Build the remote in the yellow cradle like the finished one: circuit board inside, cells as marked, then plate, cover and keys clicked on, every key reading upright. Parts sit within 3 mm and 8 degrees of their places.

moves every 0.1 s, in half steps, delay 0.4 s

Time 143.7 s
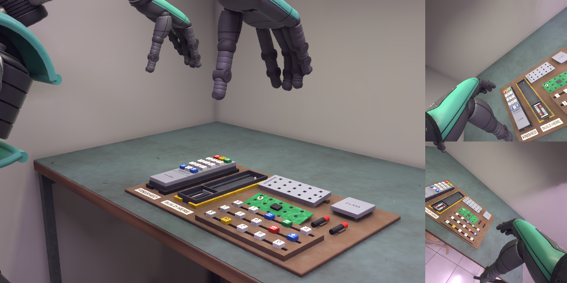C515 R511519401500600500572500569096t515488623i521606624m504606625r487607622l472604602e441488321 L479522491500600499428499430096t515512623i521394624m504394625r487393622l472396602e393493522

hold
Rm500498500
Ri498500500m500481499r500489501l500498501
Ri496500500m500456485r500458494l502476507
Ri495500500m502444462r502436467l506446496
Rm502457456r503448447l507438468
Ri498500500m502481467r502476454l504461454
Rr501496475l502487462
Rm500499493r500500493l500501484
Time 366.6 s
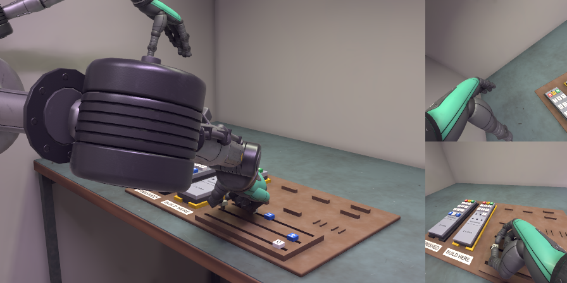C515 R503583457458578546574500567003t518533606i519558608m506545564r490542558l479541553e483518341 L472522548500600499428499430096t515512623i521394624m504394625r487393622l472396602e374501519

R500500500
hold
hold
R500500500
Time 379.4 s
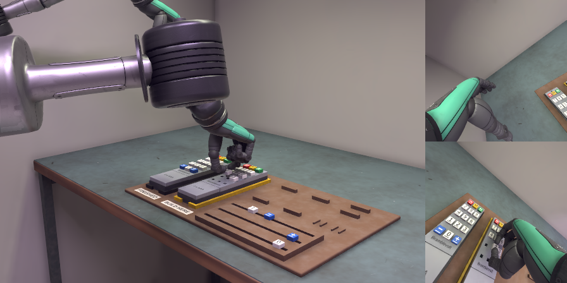C515 R507580492500600500574500567003t518533607i519557609m506545564r490542557l478541552e490512392 L472522548500600499428499430096t515512623i521394624m504394625r487393622l472396602e374500519

R500502500t500502499i500497499
R500504500t500500499i500499500
R500504500t500499500i500501500
Rt500498500i500502500
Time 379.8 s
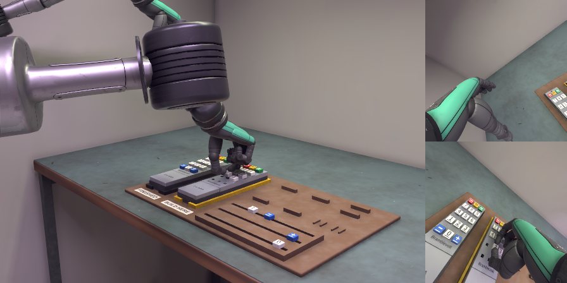C515 R507581492500600500575500567003t518533607i519557609m506545564r490542557l478541552e490513392 L472522548500600499428499430096t515512623i521394624m504394625r487393622l472396602e374500519

R498496497t500497500i500503499
R495494494t500496500i499507499m500499504r500499502l500499502
R492494483t500499499m500500506r500497504l500499504
R490500477i499504500m500500506r500498506l500499503
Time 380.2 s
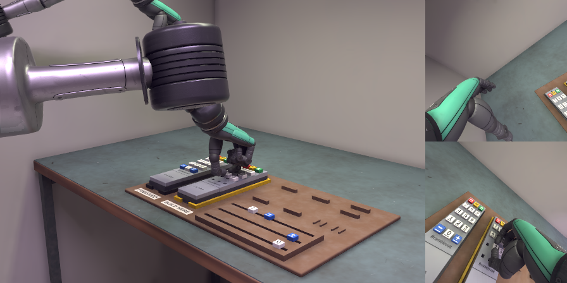C515 R507582492500600500575500567004t518532607i519557609m506545564r490542557l478541552e490513392 L472522548500600499428499430096t515512623i521394624m504394625r487393622l472396602e374500519

R491512482i500501500m500500506r500499505l501498503
R497524492t500501500l501499503
R497534500r500500502e499508506
R499542498r500500502e499510508
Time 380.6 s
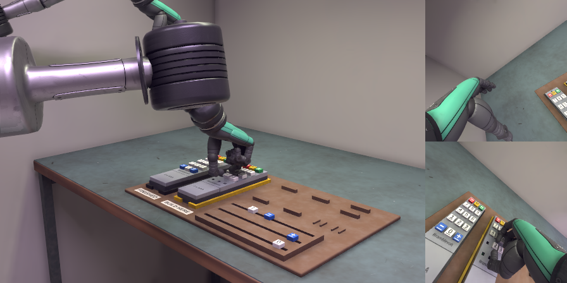C515 R506581490500600500575500567010t518529607i518564608m506544569r490540560l478540555e491513389 L472522548500600499428499430096t515512623i521394624m504394625r487393622l472396602e374500519

R495540497i499502504l500500501
Rl500500501
Ri498503507
Ri498504508
